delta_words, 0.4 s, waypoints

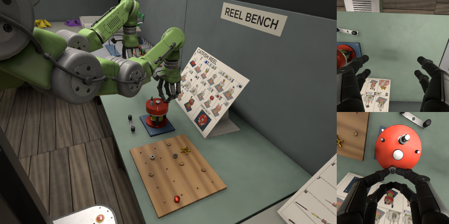R 28 459 765, 0 100 0, -70 0 72, 10, tips 17 -13 146, 18 13 146, -18 6 145, -18 -4 146. L -162 385 950, 0 100 0, -43 0 90, 108, tips 18 62 147, 18 -62 146, -18 -62 147, -18 62 147. Base. Camera 588, 3 57 82, 100 -6 0

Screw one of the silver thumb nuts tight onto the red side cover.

R near 4 cw 9 close 10t501525486i500463477m500466476r500535475 L up 1 near 1t501500500i500500501m500500500r500501500 B500500500
